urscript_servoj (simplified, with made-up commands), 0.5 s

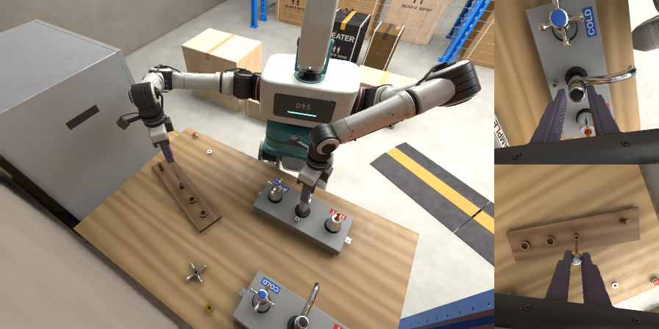R joints 109 76 -84 103 -79 113 -96, 385 -419 211, 0 0 -100, -81 -59 0, 17. L joints 139 18 -126 109 -47 65 135, 380 71 160, 0 0 -100, -93 36 0, 34. Torso joints 341. Base. Camera 859 17 870, -60 -19 -78, -27 96 -3
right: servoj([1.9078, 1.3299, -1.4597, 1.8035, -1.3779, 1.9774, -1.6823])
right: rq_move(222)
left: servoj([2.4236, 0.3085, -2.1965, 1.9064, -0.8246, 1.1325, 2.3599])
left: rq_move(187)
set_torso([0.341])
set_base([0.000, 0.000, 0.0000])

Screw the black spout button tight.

right: rq_move(237)
left: servoj([2.4143, 0.3156, -2.1828, 1.9076, -0.8369, 1.1427, 2.3189])
left: rq_move(223)
set_base([0.000, 0.000, 0.0002])
